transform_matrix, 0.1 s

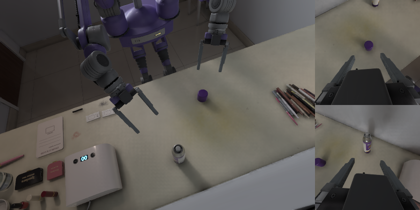R 689 -180 935, 60 34 -73, 43 -90 -7, 80. L 532 148 891, 44 -31 -84, -50 -86 5, 80. Camera 946 -150 1451, -50 5 -86, 31 94 -13
right matrix: 0.679 0.426 0.599 0.689 0.268 -0.902 0.338 -0.180 0.684 -0.069 -0.726 0.935; gripper: 0.080
left matrix: 0.742 -0.504 0.442 0.532 -0.401 -0.862 -0.309 0.148 0.537 0.052 -0.842 0.891; gripper: 0.080

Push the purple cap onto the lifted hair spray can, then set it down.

right matrix: 0.559 0.503 0.659 0.724 0.286 -0.863 0.416 -0.165 0.778 -0.044 -0.626 0.902
left matrix: 0.648 -0.588 0.484 0.543 -0.440 -0.807 -0.393 0.140 0.622 0.042 -0.782 0.864
